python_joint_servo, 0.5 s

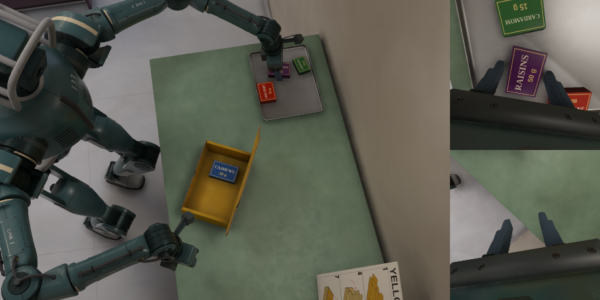R joints 111 48 -107 94 97 -81 -47, 527 -259 965, 17 0 -99, 99 1 17, 45. L joints 90 51 -108 57 95 -62 21, 599 469 824, 23 6 -97, 26 -97 0, 68. Torso joints 329. Base. Camera 710 -394 2215, -13 35 -93, 95 31 -2
right.servo_j([1.931, 0.845, -1.869, 1.632, 1.687, -1.411, -0.817])
right.gripper.move(0.045)
left.servo_j([1.579, 0.894, -1.891, 0.994, 1.665, -1.084, 0.369])
left.gripper.move(0.068)
torso.move(0.329)
base.move(0.000, 0.000, 0.000)

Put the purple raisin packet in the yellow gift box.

left.servo_j([1.576, 0.896, -1.889, 0.991, 1.666, -1.082, 0.365])
left.gripper.move(0.048)
